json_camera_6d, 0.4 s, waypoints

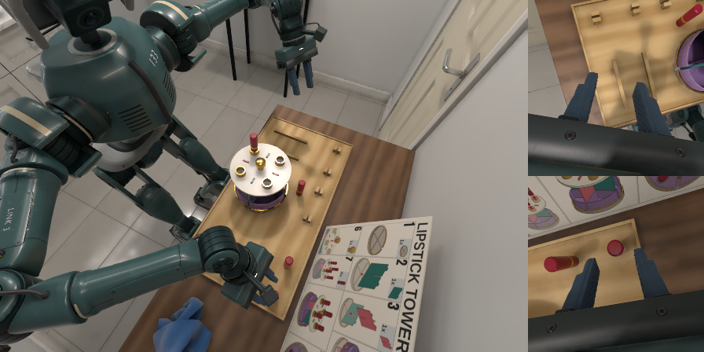R 6 255 544, 40 63 66, -48 76 -44, 42. L 116 -264 718, 28 77 57, -80 52 -30, 42. Base. Camera 701, 0 -50 -86
{"right": {"position": [0.006, 0.255, 0.544], "rotation": [0.782, 0.146, -0.606, -0.481, 0.760, -0.437], "gripper": 0.042}, "left": {"position": [0.116, -0.264, 0.718], "rotation": [0.528, 0.374, -0.763, -0.801, 0.518, -0.300], "gripper": 0.042}, "base": [0.000, 0.000, 0.000]}

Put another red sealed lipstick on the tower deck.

{"right": {"position": [0.024, 0.283, 0.574], "rotation": [0.779, 0.141, -0.611, -0.481, 0.759, -0.439], "gripper": 0.042}, "left": {"position": [0.116, -0.264, 0.718], "rotation": [0.528, 0.374, -0.763, -0.801, 0.518, -0.300], "gripper": 0.042}, "base": [0.000, 0.000, 0.000]}
